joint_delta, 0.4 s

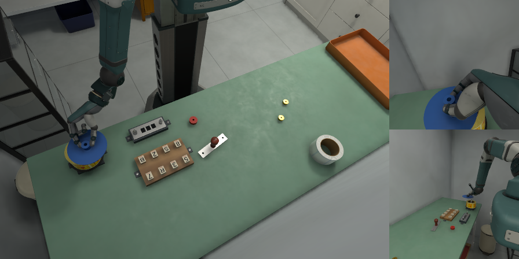R joints 59 64 95 -39 65, 445 -570 166, 76 -21 -62, -27 -96 0, 12, tips 16 26 125, 15 62 126, 7 45 63. Torso joints 800. Camera 857 -433 890, -39 26 -88, 42 90 8

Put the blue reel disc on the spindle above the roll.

R536505476517497488t501517496i502484495m500500500
